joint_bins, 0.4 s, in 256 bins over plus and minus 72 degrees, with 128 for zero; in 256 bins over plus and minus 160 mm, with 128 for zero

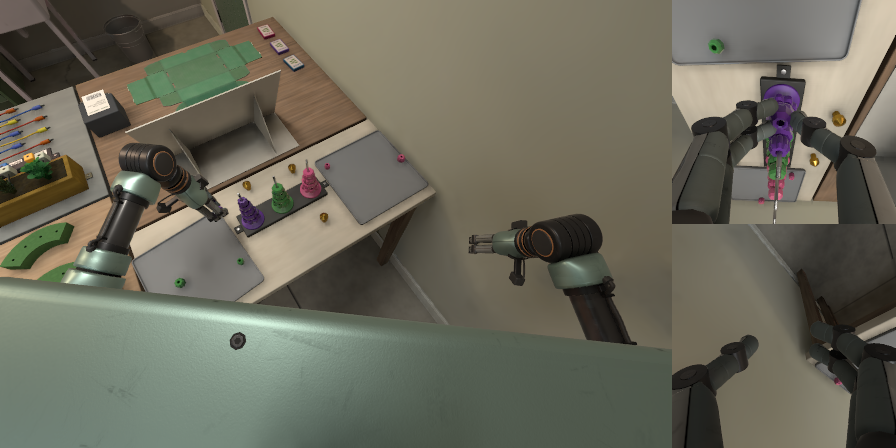R joints -16 35 122 28 -83 -73, 401 -339 171, 30 0 -95, -1 100 0, 48, tips 0 -33 146, 12 32 146, -12 32 147. L joints 0 33 100 42 -90 -134, 449 362 150, 13 -16 -98, 77 64 0, 10, tips 0 13 145, 12 -13 146, -12 -14 147. Torso joints 875. Base. Camera 113 7 815, 44 5 -90, 10 -99 0

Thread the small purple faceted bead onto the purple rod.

128 128 128 128 128 128 98 128 128 128 128 128 128 128 128 128 140 113 136 111 111 151 0 128 128 128 128 128 128 128 128 128 128 128 128 128
